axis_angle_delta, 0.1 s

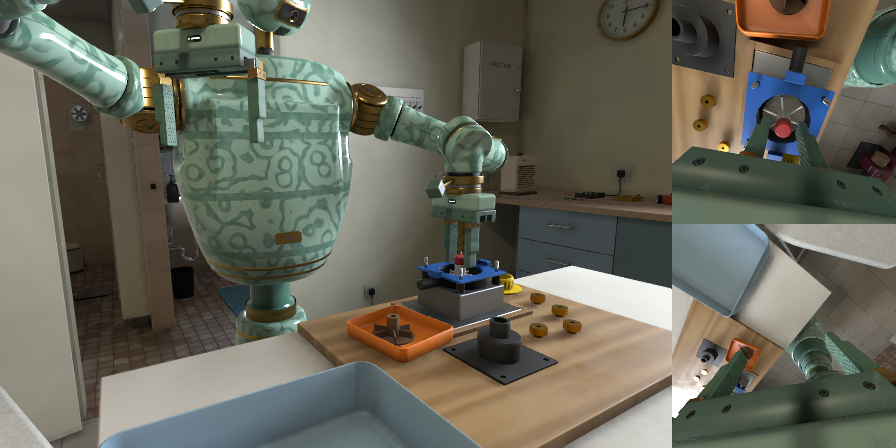R 413 -190 337, 0 0 -100, -64 -77 0, 110. L 395 243 118, 1 -1 -100, -100 -3 -1, 35. Base. Camera 946 -285 309, -88 44 -17, 45 89 -2

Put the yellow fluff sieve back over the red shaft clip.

right position: 0.0 0.0 0.0
left position: 0.0 -0.1 0.6; rotation: 0.70 0.71 -0.04 0.1
base: 0.0 0.0 0.0
